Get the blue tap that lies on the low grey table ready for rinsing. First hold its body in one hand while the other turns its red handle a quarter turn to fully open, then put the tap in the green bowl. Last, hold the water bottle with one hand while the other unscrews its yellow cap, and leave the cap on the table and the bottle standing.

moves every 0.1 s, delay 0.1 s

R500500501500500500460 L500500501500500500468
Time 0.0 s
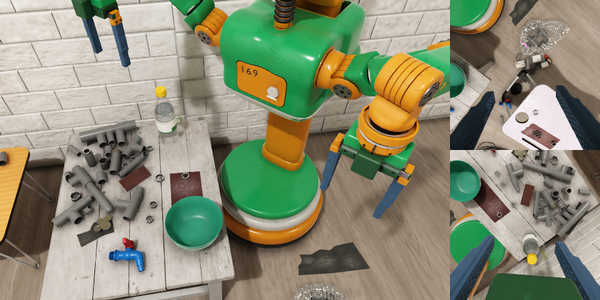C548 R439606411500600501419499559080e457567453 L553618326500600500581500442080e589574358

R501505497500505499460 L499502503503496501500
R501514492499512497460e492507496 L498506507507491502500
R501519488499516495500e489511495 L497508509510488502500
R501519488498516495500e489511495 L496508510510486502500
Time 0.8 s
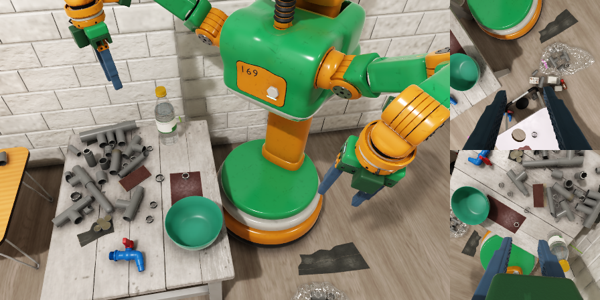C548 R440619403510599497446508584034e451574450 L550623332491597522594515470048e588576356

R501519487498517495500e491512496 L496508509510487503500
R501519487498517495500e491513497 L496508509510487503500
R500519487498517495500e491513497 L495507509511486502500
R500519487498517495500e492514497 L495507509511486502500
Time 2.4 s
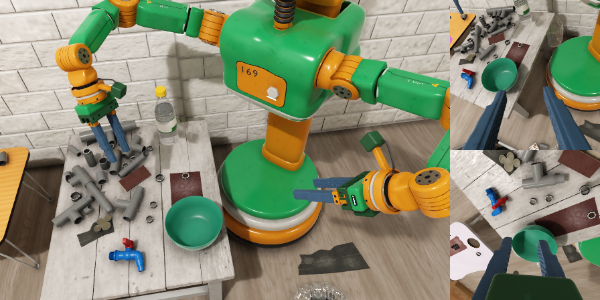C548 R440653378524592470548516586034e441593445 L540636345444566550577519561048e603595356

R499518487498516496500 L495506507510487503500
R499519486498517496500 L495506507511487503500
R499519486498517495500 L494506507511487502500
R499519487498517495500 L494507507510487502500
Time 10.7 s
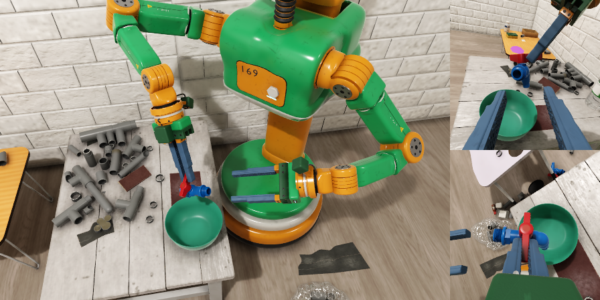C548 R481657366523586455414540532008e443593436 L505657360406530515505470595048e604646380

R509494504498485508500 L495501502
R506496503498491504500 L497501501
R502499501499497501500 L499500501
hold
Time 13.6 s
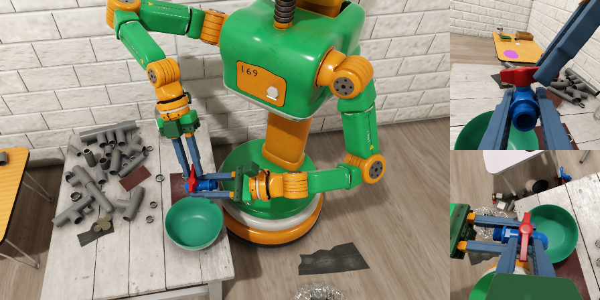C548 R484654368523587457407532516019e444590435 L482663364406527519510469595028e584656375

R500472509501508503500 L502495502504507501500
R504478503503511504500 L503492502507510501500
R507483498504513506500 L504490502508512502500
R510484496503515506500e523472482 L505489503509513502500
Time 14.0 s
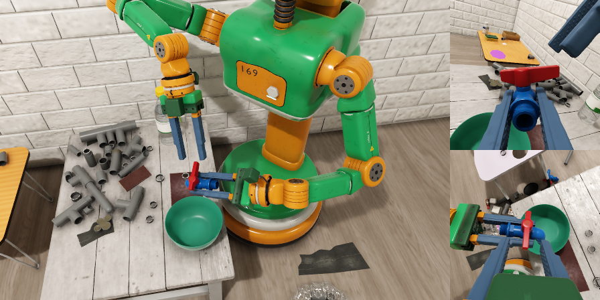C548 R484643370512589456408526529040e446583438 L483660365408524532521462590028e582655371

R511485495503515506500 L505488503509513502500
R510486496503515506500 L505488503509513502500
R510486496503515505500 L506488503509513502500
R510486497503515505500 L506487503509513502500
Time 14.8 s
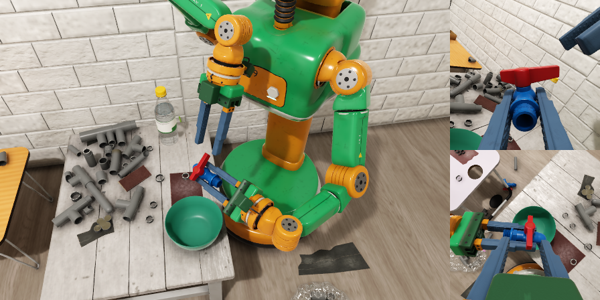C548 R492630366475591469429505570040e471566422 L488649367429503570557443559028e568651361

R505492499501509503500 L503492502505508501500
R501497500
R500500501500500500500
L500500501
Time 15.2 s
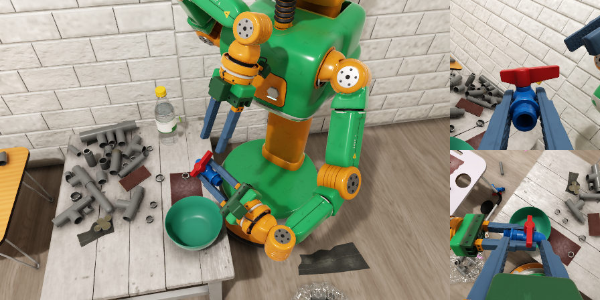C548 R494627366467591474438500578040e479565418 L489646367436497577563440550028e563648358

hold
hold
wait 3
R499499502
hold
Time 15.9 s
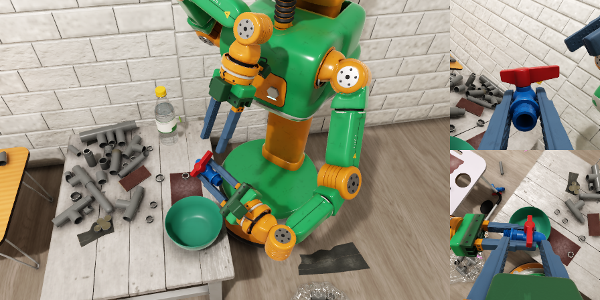C548 R494628366467591474437500578040e479565418 L489646367436498577562440550028e563648358

R500500501
hold
R496507499499500500500
R489520497
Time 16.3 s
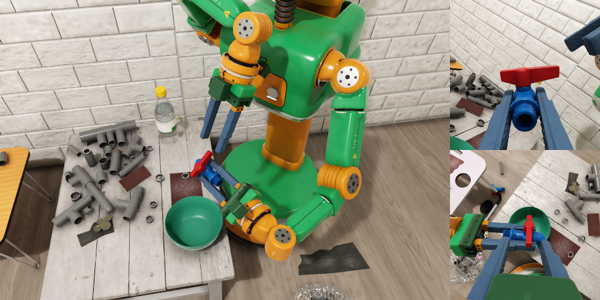C548 R494628366467591474437500578040e479565418 L489646367436498577562440550028e563648358

R486528495499501500500e492507495
R487527495e495507494
R491522495499500500500
R494517496
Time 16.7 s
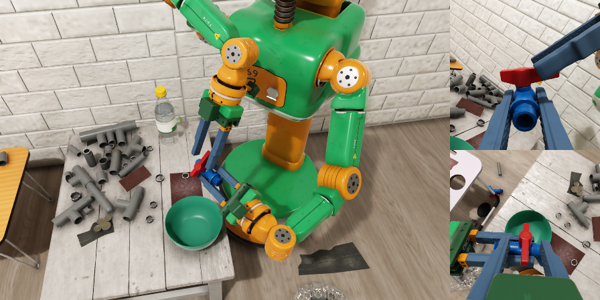C548 R488639363467591473438501578040e476568416 L489646367436498577562440550028e563648358

R496510498
R498504500
hold
hold
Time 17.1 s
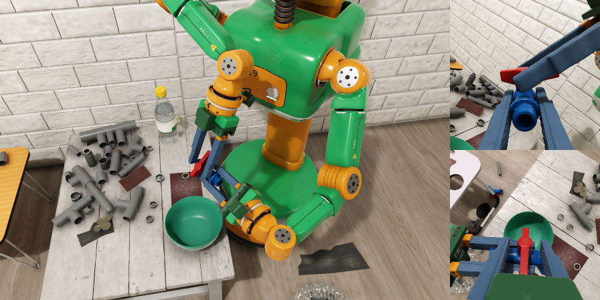C548 R487643362467590472438501578040e475569414 L489646367436498577562440550028e563648358

R500499500500500500460
hold
hold
hold
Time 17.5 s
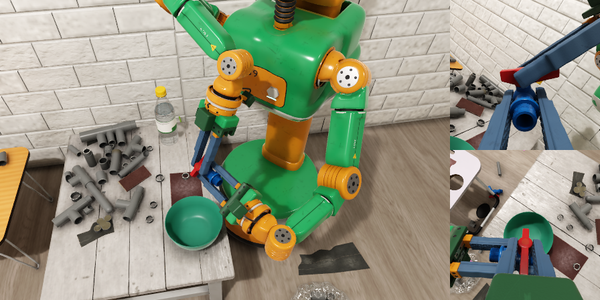C548 R487643362467590473438501578018e475570414 L489646367436498577562440550028e563648358

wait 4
R501500501497496498500
R501500501495492496500
R500500501493489494500
R500500500492487494500
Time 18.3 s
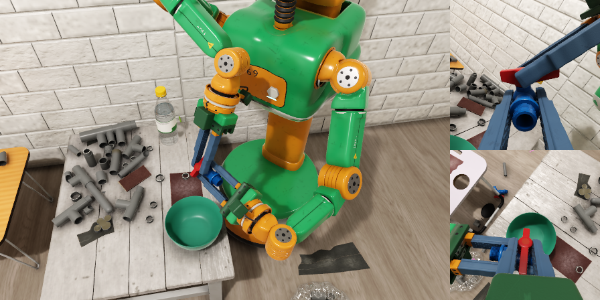C548 R487643362471590467434506575018e473569417 L489647367436498576562440551028e563648358

R500499500491486494500
R501499500491484493500
R501499500491483492500
R501499500490483492500e473511524
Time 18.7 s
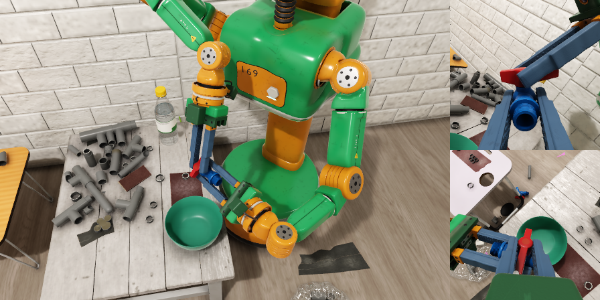C548 R487643362486587453422519559018e463570424 L488647367434501575560440553028e564648358

R501498501490484492500
R501498501490484492500
R501498501490484492500
R501499501490484492500
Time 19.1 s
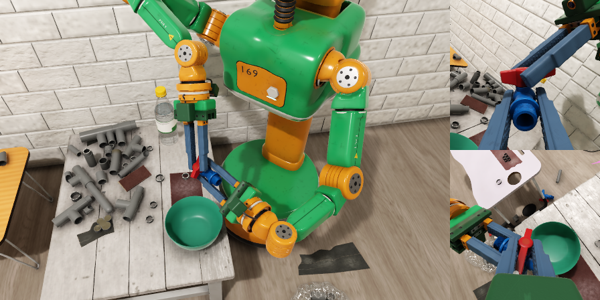C548 R487643362506582442414533538018e453575432 L488647367434501575560440553028e564648358

R501499501490484492500
R500499501490484492500
R500499501490484492500
R500499501489484492500
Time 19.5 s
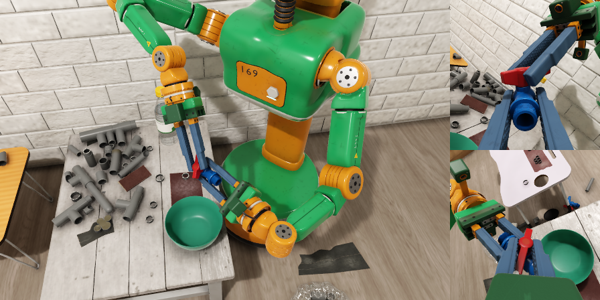C548 R488643362527573437412545514018e445584441 L488647367434501575559439553028e564648358

R500500501489485493500
R500500501490485493500
R500500501490485493500
R499501501490485493500
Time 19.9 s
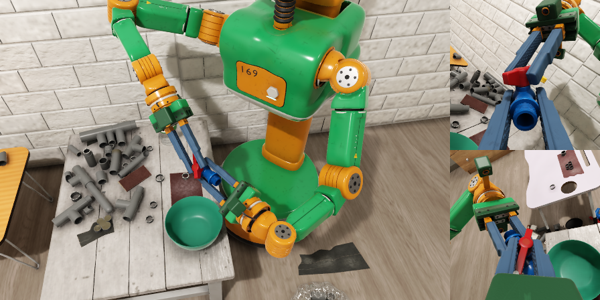C548 R488643362548561437416554488018e440596446 L488647367434501575559439553028e564648358

R499501502490486493500
R500501502490486493500
R500501502490485493500
R500501502491485493500
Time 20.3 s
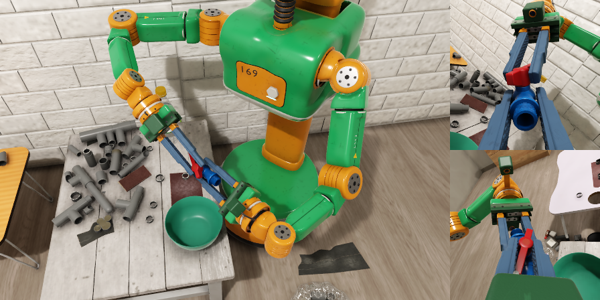C548 R488642362566547441427559464019e439609447 L488647367435501576559439553028e564648358

R500501502491485493500
R500501502491485494500e505522482
R500501502491485494500
R501501503491486494500e509522479
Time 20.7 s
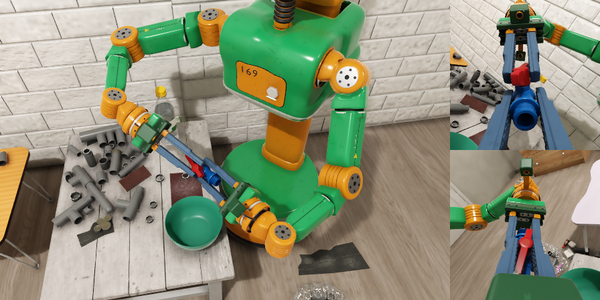C548 R488642362581533452443559443019e440617441 L488647367434501575559439553028e564648358

R500501503493488495500
R500501503494490495500
R501501503496493497500
hold
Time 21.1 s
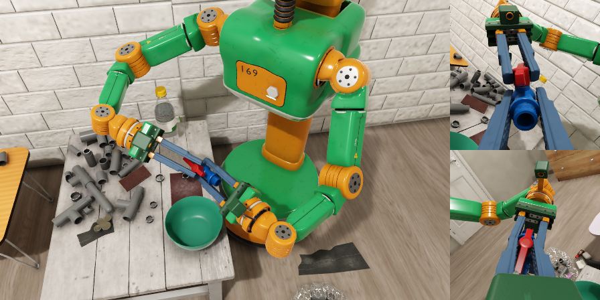C548 R488642361590522462457557430019e443623434 L488647367434501575559439553028e564648358

hold
hold
R500501503497495498500
R500501503496493497500e507508486
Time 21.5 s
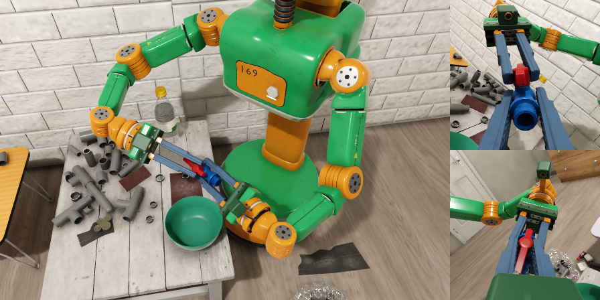C548 R488642361590522463457556429019e443624434 L488647367434501575559439553028e564648358

R500501503497494497500
R501501504
hold
R501501504498496499500
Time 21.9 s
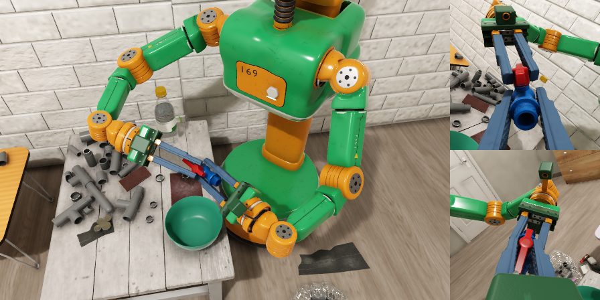C548 R488642361592520465460556427019e444625432 L488648367434502575559439554028e564648358

R501500501500500500500
hold
R500500501
hold
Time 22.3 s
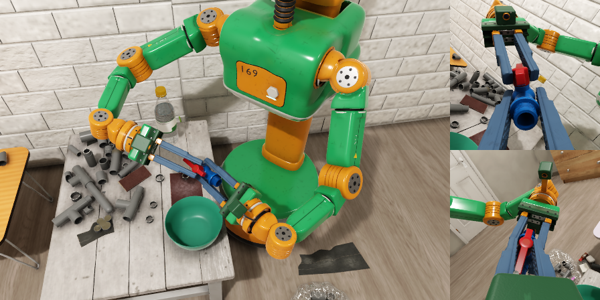C548 R488642361591521464459557429019e444625433 L488647367434501575560439552028e564648358

R500501501498498499518
hold
hold
hold
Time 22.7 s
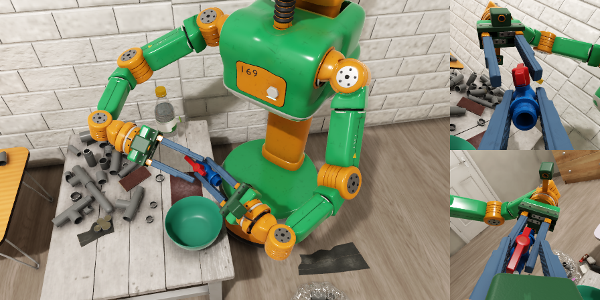C548 R488642361592520465460556427037e444625432 L488647367436498577562440550028e563648358

R500499502
R487497508498496499500
R470493515e503503494 L501500500
R467490516 L500504500497500498500
R475489515 L498509500495500495500
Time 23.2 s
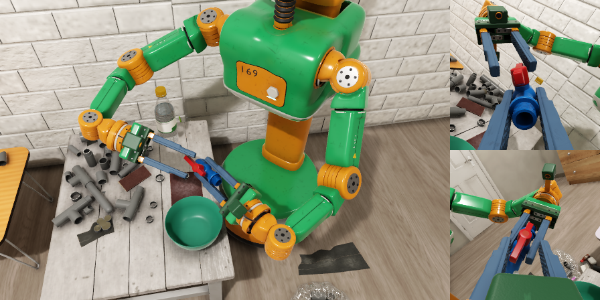C548 R481640364593519468463555425037e445626431 L488647367436498577562440550028e563648358

R485487512 L496513500493500492500
R492485511501499500500 L494517499490499489500
R497484510 L494519498489498488500
R498484510 L495520498489499488500
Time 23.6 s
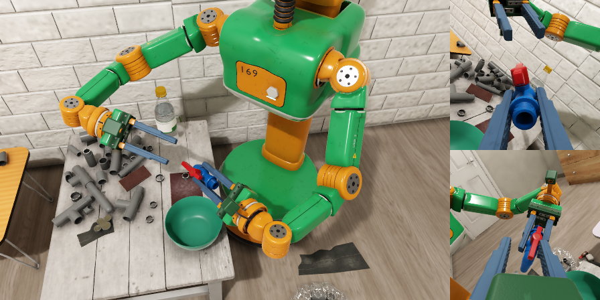C548 R473635369593519468463555425037e443623433 L486652367436514576555439557027e562646356

R498484510 L494519497489499488500
R498484510 L494519497488498488500
R498485509 L495519498488498488500
R499484509 L495519498489499488500
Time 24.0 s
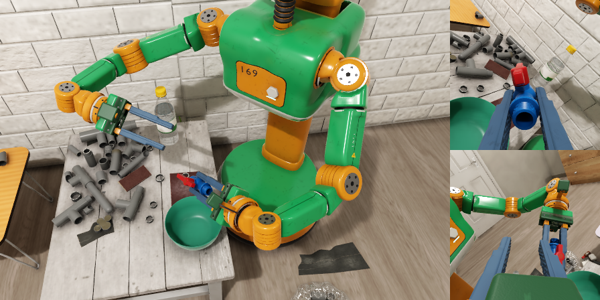C548 R472628373593519468463555425037e442621437 L484661365440538570542440568027e561644354

R499484510 L495519498489499488500
R498485510501499500500 L495519497489499488500
R498485509 L495519497489499488500
R498484509 L496519497488499488500
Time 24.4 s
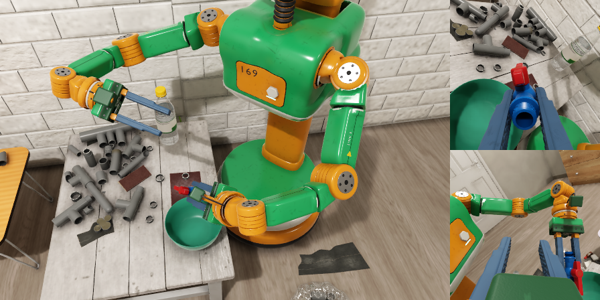C548 R471622378593520469463556426037e441618440 L481670364448559562531446578027e557641352

R499484510 L496518497488499488500
R499485509 L496517496489498489500
R499490506 L498511497492499493500
L500504499
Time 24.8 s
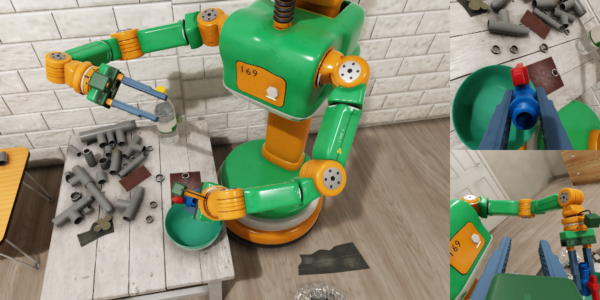C548 R469615381593520469463556426037e440615442 L479678363460577549520455587027e550638352

R502499501
hold
hold
hold
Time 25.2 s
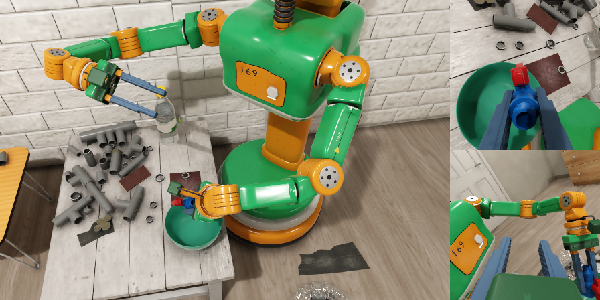C548 R469614382593520469463556426037e440615443 L479679362462580547519457588027e549637353

R502500500
R503500499 L502499500
hold
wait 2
L502520498
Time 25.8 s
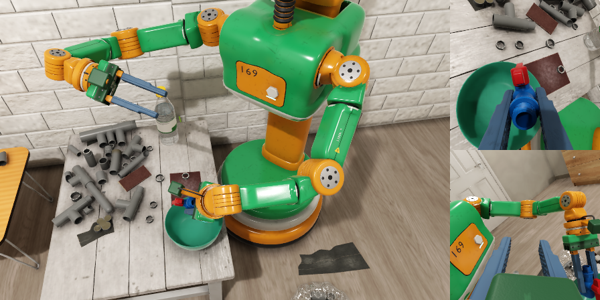C548 R470614382593520469463556426037e440615443 L479679362462580547519457588027e550637352

L503539496
L503542497500499500500
L503535498
L502526499
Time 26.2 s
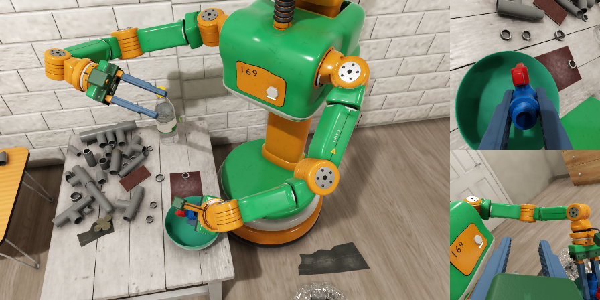C548 R470614382593520469463556426037e440615443 L480692361462579548519456588027e548641355

L501519500
L501509500
L501505500498500499500
L501505500
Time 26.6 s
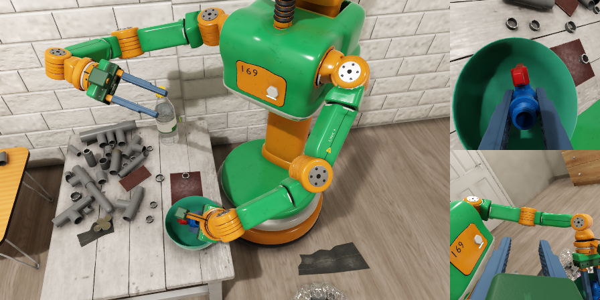C548 R470614382593520469463556426037e440615443 L480699361461579548518456588027e546642358

hold
hold
hold
L501500500500500500500
hold
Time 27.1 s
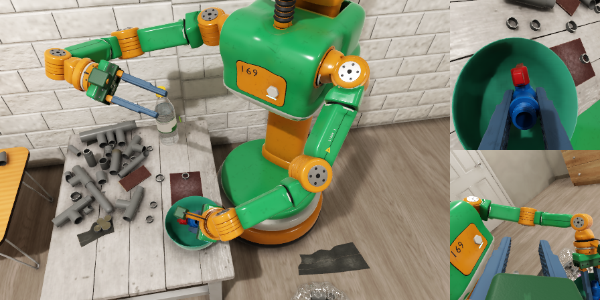C548 R470614382593520469463556426037e440615442 L480699361462579547518456588027e546642358

hold
hold
L501499500500500500500
hold
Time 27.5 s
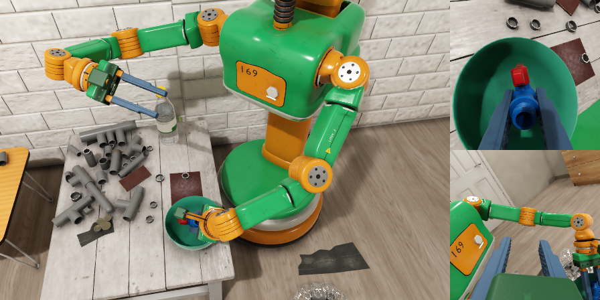C548 R470614382593520469463556426037e440615442 L480699361462579547518456588027e546642358

hold
hold
L501500501500500500514
hold
hold
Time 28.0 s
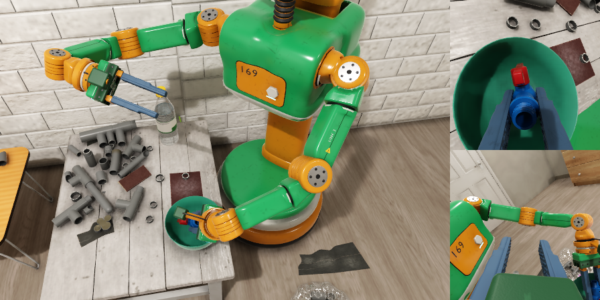C548 R470614382593520469463556426037e440615443 L480699361462580547518456588038e546642357

hold
L501499500
L505494495499500501500
L509488489498500501500
L512480487
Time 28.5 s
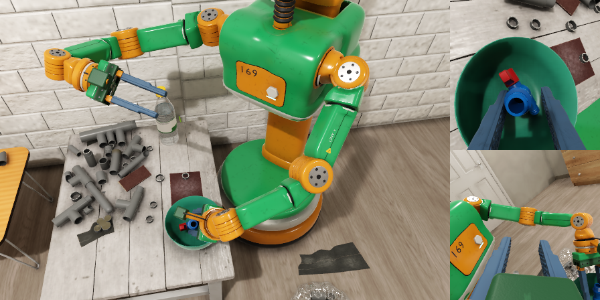C548 R469614382593520469463556426037e440615443 L480698360462580547518457588041e547642357

L511471488
L511464489
L510461489
L507473493
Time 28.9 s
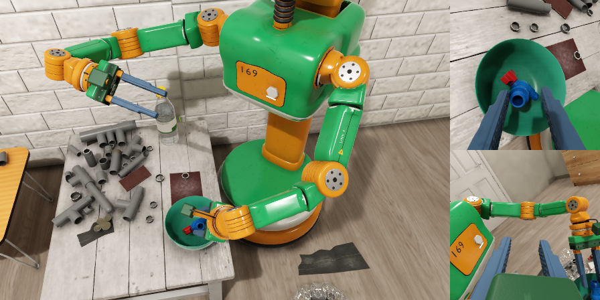C548 R470614382593520469463556426037e440615443 L485686354461580545518458589041e553639352

hold
L501498501
hold
R501500501500500500516 L500499502500501501538
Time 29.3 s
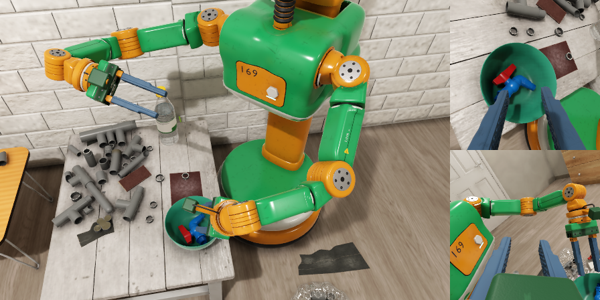C548 R470614382593520469463556426037e440615443 L487679352462580546518458589041e554636350

R497499499503503503500 L489497514500502504500
R493499497506506508500 L476492529501503507500
R492499497506507511500 L469489538501504509500
R491499497506508511500 L468489540501505510500
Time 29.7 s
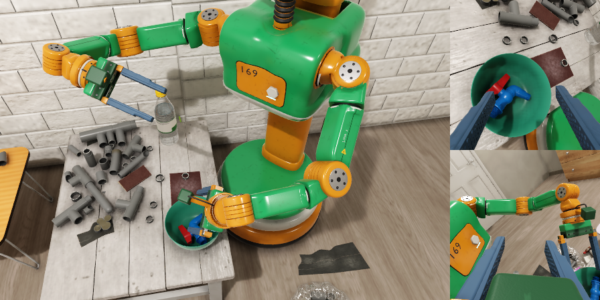C548 R468614381590526466457557430053e440613443 L481678359459578547523459588079e552638352

R491499496507508510500 L468489540501505510500
R491499496507507510500 L468488539501505510500
R491499497507507511500 L468488539501504510500
R490499497507508511500 L468489540501504510500e480500514
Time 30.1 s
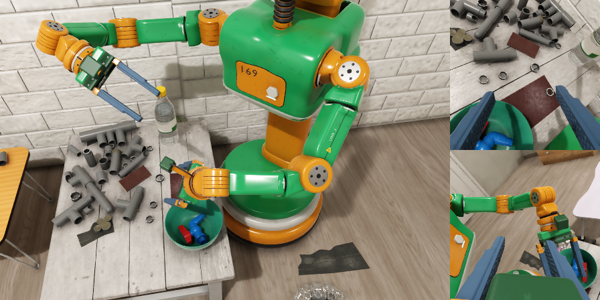C548 R463614379580544460441555442053e439608443 L467673376453572551535462586079e544640357

R490498497507508511500 L468488540501505511500
R490498497507508511500 L468488539501505511500
R491499497507508510500 L470488539501504510500
R491499497507507510500 L471488539501504510500
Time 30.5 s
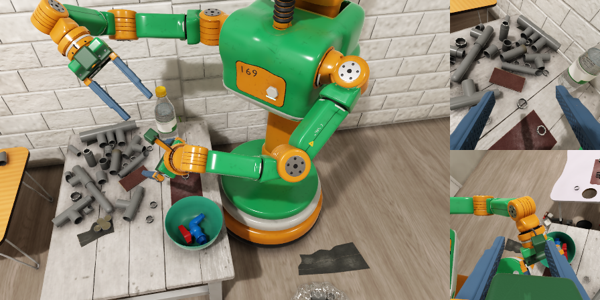C548 R458613378566561457425549456053e440603442 L453669393447564556546467582079e535639364

R490498497507507511500 L479489536501504511500
R489498497507508512500 L489489533501505511500
R489498497507509512500 L501490529501505511500
R488498498508509512500 L510490526501505511500
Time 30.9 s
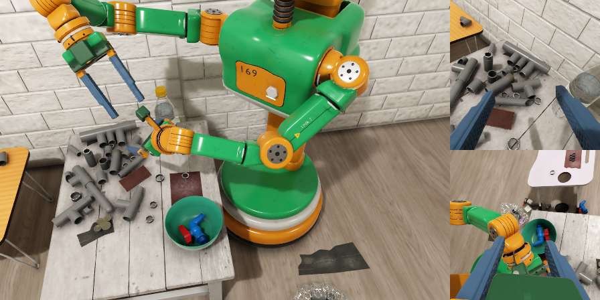C548 R453613376550576458413540470053e441597439 L443664409443555561557473578079e528639373

R488498497508509513500 L516491525501505511500
R488498497508508513500 L517491525501506511500
R487497498508508513500 L518491525501506511500
R487497499508509513500 L518492525501506511500
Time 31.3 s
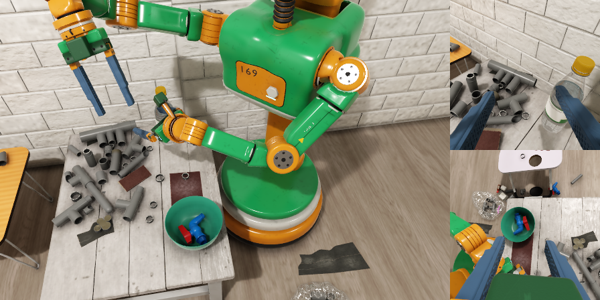C548 R447612375529588463404525486053e444591435 L448661420439545565566483573079e534646375

R488497499508509513500e510484492 L519492525501506511500e514511503
R488497498508509513500e512482492 L519491525502506511500
R487496498508509513500e514483490 L519492525501507511500
R487496499507509512500e514486489 L519492524501507510500
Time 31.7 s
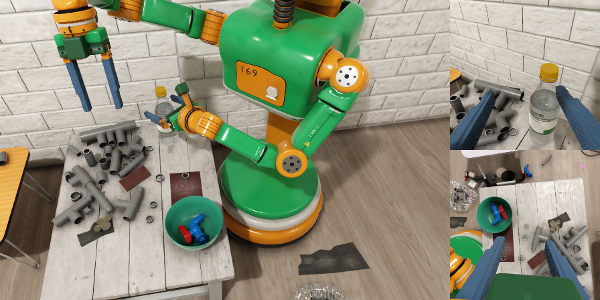C548 R441611374506596472400507501053e448583431 L456657430438534571573493568079e540652376

R492497499504506509500e509491492 L513494516501504507500
R498498500 L506498507
R500499500500500501500
hold
